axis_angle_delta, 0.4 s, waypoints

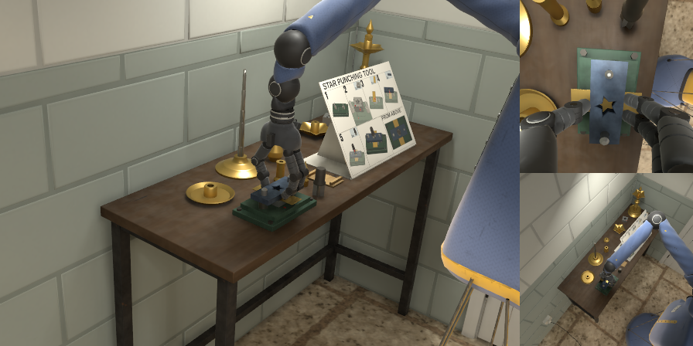R 680 13 73, -1 0 -100, -100 -8 1, 53, tips 0 -38 176, 15 38 178, -15 38 178. Base. Camera -216 1115 741, 60 -69 -41, -74 -67 6

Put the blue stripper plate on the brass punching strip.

position: 0.0 0.0 -0.1; rotation: -0.48 0.85 0.24 0.1; gripper: 6.9; thumb: 0.0 -0.9 0.0; index: 0.0 0.8 0.0; middle: 0.0 0.8 0.0
base: 0.0 0.0 0.0
